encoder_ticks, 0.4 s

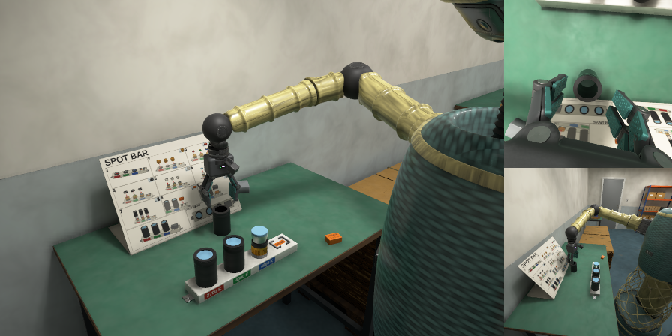R joints 107 47 67 106 -82 -77 -90, 729 -208 927, 0 0 -100, 56 83 0, 78. Torso joints 617. Base. Camera 111 634 1496, 47 -78 -41, -86 -51 0
3262,2580,2815,3259,1114,1169,1029,78,617,0,0,2048

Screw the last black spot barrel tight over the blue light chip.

3247,2577,2798,3260,1097,1194,1035,78,617,0,0,2048
